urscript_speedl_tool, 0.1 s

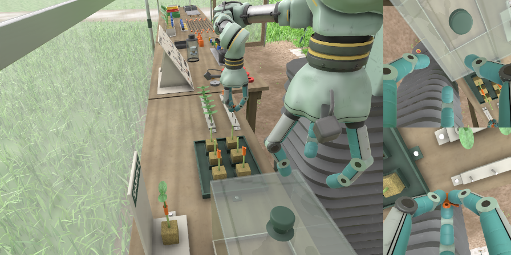R 120 431 796, 0 100 0, 70 0 71, 5, tips 0 -10 147, 9 5 147, -10 6 147. L 153 250 275, 0 100 0, -100 0 -9, 54, tips 0 35 147, 30 -18 147, -31 -17 147. Base. Camera 539, -4 54 84, 100 7 0

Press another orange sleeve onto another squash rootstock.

speedl(in_tool([-0.088, -0.125, -0.031, -0.03, 0.04, -0.67]), a=5) # right
rq_move(255) # right
set_thumb([0.000, 0.000, 0.000]) # right
set_index([0.000, 0.000, 0.000]) # right
set_middle([0.000, 0.000, 0.000]) # right
speedl(in_tool([0.003, 0.001, 0.001, 0.00, 0.00, 0.00]), a=5) # left
rq_move(157) # left
set_thumb([0.000, 0.000, 0.000]) # left
set_index([0.000, 0.000, 0.000]) # left
set_middle([0.000, 0.000, 0.000]) # left
set_base([0.000, 0.000, 0.00])
